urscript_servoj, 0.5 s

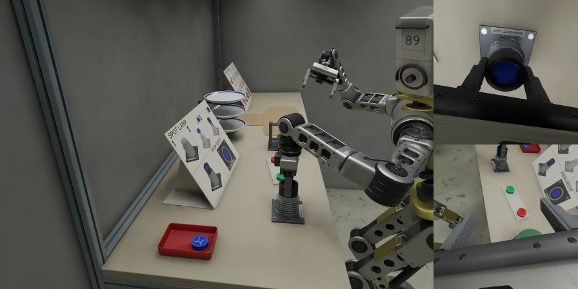R joints 77 39 -30 103 115 -89 138, 399 -89 291, 3 84 -54, 92 19 35, 110. L joints 96 80 -79 106 -84 105 -143, 376 405 93, 0 0 -100, -18 98 0, 58. Torso joints 339. Base. Camera 163 1233 602, 45 -80 -39, -88 -47 -5
servoj([1.3468, 0.6893, -0.5290, 1.8013, 2.0081, -1.5484, 2.4063]) # right
rq_move(0) # right
servoj([1.6689, 1.3987, -1.3831, 1.8485, -1.4694, 1.8380, -2.4987]) # left
rq_move(121) # left
set_torso([0.339])
set_base([0.000, 0.000, 0.0000])

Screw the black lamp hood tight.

servoj([1.6497, 1.3970, -1.3612, 1.8479, -1.4721, 1.8438, -2.8630]) # left
rq_move(86) # left
set_base([0.000, 0.000, 0.0001])
